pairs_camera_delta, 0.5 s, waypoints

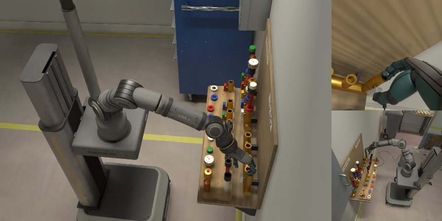R 284 213 1342, 13 68 72, 81 35 -47, 40, tips 13 13 105, 20 66 106, 6 65 105. Base. Camera 1348, -7 -65 -76

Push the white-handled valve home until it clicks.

position x=+0 y=+11 z=+15 rotation rx=+0.4 ry=+0.0 rz=+0.7 grip=+1 thumb thumb_x=+0 thumb_y=+0 thumb_z=+0 index index_x=+0 index_y=-1 index_z=+0 middle middle_x=-1 middle_y=+1 middle_z=+1 | base forward=+0 left=+0 turn_left=+0.0
